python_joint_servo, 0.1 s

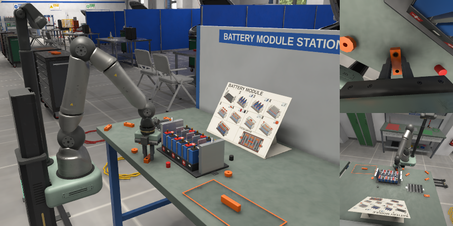R joints 28 7 3 136 -1 36 -62, 338 -139 16, 0 0 -100, 62 -79 0, 21. Torso joints 446. Base. Camera -237 -1271 634, 50 81 -31, 85 -53 -2
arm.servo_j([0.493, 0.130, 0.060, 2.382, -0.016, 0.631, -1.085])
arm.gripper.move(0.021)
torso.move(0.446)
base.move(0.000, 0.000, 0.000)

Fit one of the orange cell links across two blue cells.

arm.gripper.move(0.000)
